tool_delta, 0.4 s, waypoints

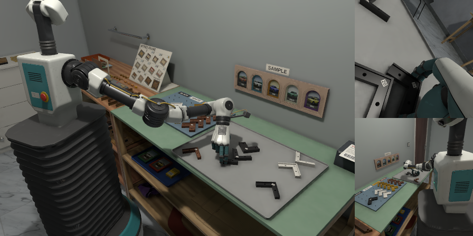R 166 734 980, -1 100 -3, -23 -3 -97, 69, tips 15 5 124, 24 89 125, 6 89 125, -10 40 58, -21 40 52. Base. Camera 754, -3 47 88, 100 6 0

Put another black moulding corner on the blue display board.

R499500495500500500485t502538494i499480499m500481497r500502498l500501499 B500500500
